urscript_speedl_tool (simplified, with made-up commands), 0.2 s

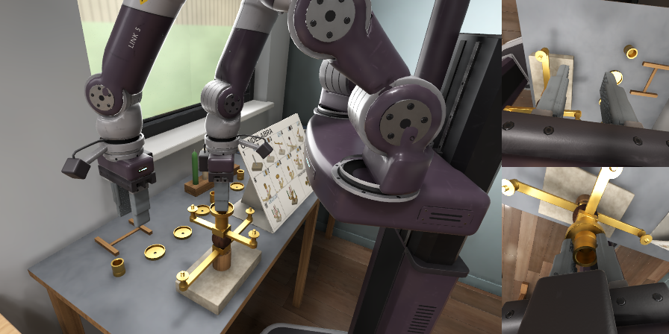R -47 355 546, 0 100 0, -4 0 100, 28. L -204 329 451, 0 100 0, -82 0 58, 40. Base. Camera 582, 2 44 90, 100 -5 0

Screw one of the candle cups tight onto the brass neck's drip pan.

right: speedl(in_tool([-0.001, -0.002, 0.001, 0.00, 0.00, 2.16]), a=5)
right: rq_move(202)
left: speedl(in_tool([0.000, 0.000, 0.000, 0.00, 0.00, 0.00]), a=5)
left: rq_move(146)
set_base([0.000, 0.000, 0.00])
